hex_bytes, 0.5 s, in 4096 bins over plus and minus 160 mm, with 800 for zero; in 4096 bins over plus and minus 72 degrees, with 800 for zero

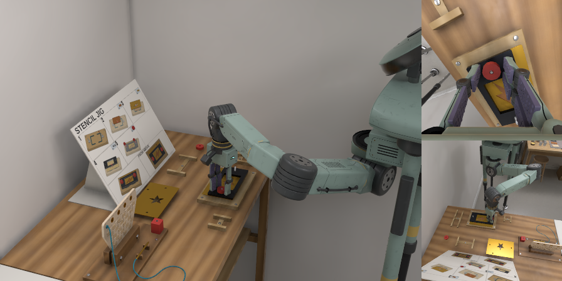R 41 994 1555, 0 100 0, -73 0 69, 37. Base. Camera 1048, 0 47 88, 100 -1 0

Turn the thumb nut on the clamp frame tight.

7FB8038007FE803317FF4800800800
